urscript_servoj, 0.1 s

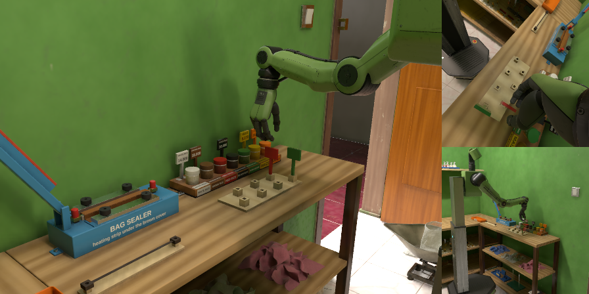R joints 42 -9 57 -100 -96, 587 -93 964, 12 -49 -87, -19 85 -50, 25, tips 15 27 124, 23 67 126, 6 67 126, -10 40 66. Torso joints 854. Base. Camera -353 768 1320, 78 -55 -30, -58 -82 1
servoj([0.7296, -0.1657, 1.0022, -1.7467, -1.6830])
rq_move(188)
set_thumb([0.015, 0.027, 0.124])
set_index([0.023, 0.067, 0.126])
set_middle([0.006, 0.067, 0.126])
set_ring([-0.010, 0.040, 0.066])
set_torso([0.854])
set_base([0.000, 0.000, 0.0000])

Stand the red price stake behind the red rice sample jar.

servoj([0.7302, -0.1652, 0.9721, -1.7175, -1.6830])
rq_move(187)
set_thumb([0.015, 0.027, 0.125])
set_ring([-0.010, 0.041, 0.066])
set_base([0.000, 0.000, 0.0003])
